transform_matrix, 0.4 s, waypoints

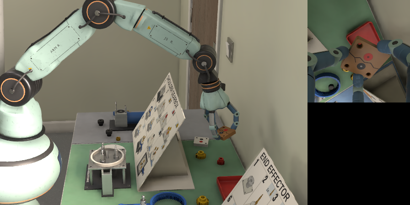R 566 -319 196, 23 -12 -97, 19 -97 17, 50, tips 0 -25 145, 35 18 147, -31 17 147. Base. Camera -162 -1460 878, 36 84 -40, 92 -39 0
matrix: 0.955 0.192 0.226 0.566 0.223 -0.967 -0.122 -0.319 0.195 0.167 -0.966 0.196; gripper: 0.050; thumb: 0.000 -0.025 0.145; index: 0.035 0.018 0.147; middle: -0.031 0.017 0.147
base: 0.000 0.000 0.000

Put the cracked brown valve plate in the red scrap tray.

matrix: 0.976 0.212 0.046 0.574 0.214 -0.976 -0.038 -0.401 0.037 0.046 -0.998 0.079; gripper: 0.036; thumb: 0.000 -0.019 0.143; index: 0.016 0.013 0.142; middle: -0.012 0.012 0.141
